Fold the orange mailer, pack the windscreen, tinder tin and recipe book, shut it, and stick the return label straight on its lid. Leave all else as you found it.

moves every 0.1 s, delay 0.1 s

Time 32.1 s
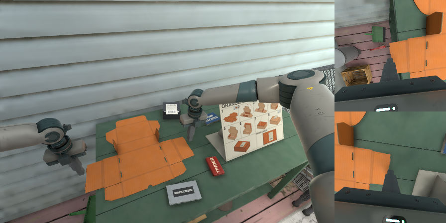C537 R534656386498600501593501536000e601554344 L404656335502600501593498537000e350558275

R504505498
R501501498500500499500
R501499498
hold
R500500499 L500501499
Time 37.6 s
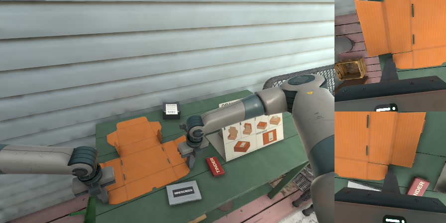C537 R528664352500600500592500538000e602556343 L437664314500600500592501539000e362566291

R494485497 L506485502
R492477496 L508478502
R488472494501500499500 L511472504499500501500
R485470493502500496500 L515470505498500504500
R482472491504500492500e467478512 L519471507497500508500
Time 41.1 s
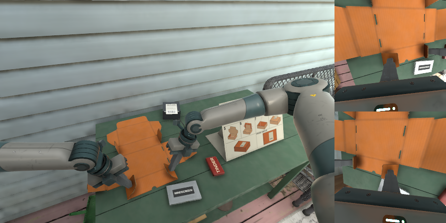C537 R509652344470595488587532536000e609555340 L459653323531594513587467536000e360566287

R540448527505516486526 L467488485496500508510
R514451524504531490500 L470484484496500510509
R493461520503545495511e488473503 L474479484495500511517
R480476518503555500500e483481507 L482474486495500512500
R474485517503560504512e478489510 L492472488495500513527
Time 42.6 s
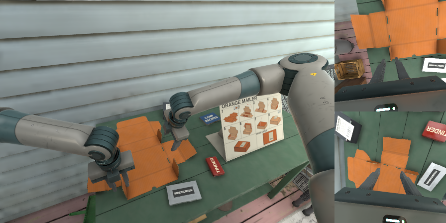C537 R503632363488595528537531412074e593542346 L457642316497600506592500539037e378551304

L500499499500500500500
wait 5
R499499499
hold
hold
hold
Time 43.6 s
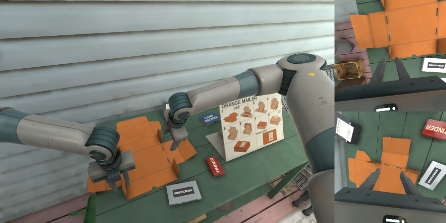C537 R503631363488595529536531412074e592542346 L457642316497600506592500539037e378551304

hold
R500499500500500499500 L501507499503500501497
R499499500 L501516500506500503500
L501527500510500505496e513519511
Re498502501 L502533500513501506497e518525513
L502532500513501505500e518526512
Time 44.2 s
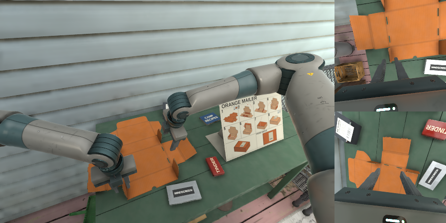C537 R502631364488595529536531412074e591542346 L457648317494599514592501539031e381556307

L502526500511500504470e516523510
L501517500508500502500
R500499499 L500509499
hold
hold
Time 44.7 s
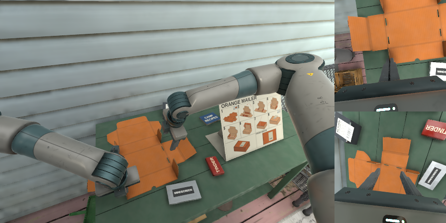C537 R502631364488595529536531412074e591542347 L458653318490596525592500538002e385560310

hold
L499508499498500500500
L498506500493500498500
L497504502486500495500
L495500505476500491500
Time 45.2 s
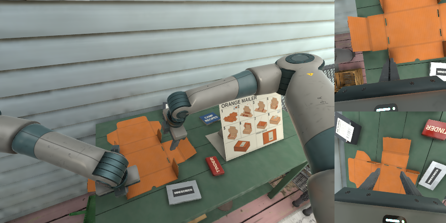C537 R502631364488595529536531412074e591542347 L458653318491597521593500538002e384559310

L493495510467499487500
L492492514460499483500
L493489517456498481500
L493491519454498479500
R500500500 L494492521454498479500
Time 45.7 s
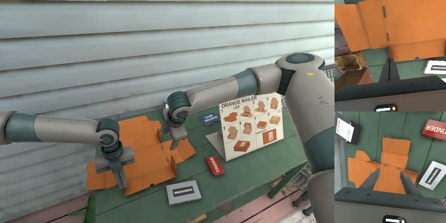C537 R502631364488595529536531412074e591542347 L455650322508596473593503537003e377559305

R500504500e498500501 L494496521457498479500
R500510500 L495499520461498481500
R500517500 L495503518466498483500
R500523500 L496506515470498486500
R500525500 L497507512475498488500
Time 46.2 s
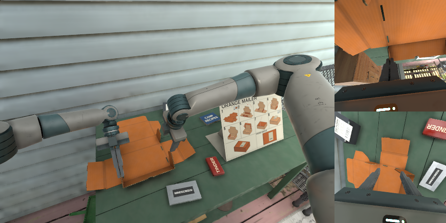C537 R503635364489595529536531412074e591544347 L452647330528564428593501537002e389576311

R499524500 L499508508480498491500
R499519500 L501508504487498494500
R499513500 L502508500
R500509499 L503508498498498498500
L503508497500498499528
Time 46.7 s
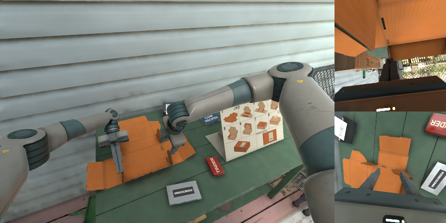C537 R502641365488595529537531412073e590549348 L451647333532547418593501537002e400585314

hold
hold
hold
L500497501500499500503
L496493510
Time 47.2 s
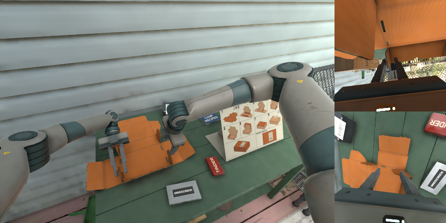C537 R502641364488595528537530412073e590548348 L451649332534547419592500538033e400586314

L491486523500500500503e527488513
R500509503 L483480542506500502500e537475519
R498510507 L476476557515500506500
R497511510 L471478567529500512500
R496512511 L469484570540501517500
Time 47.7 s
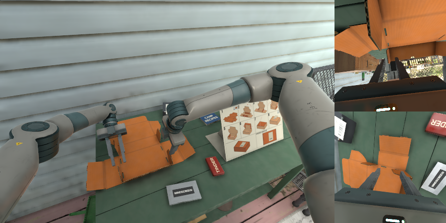C537 R501641366488595527536530412073e589549348 L445643347532557424592500539036e408577319

R497513510e493507503 L468489571549501521500e464429495
R497513508 L468491571552501522500e459429487
L473495561546500518500
L480500547536500513500
L488503529523500508500
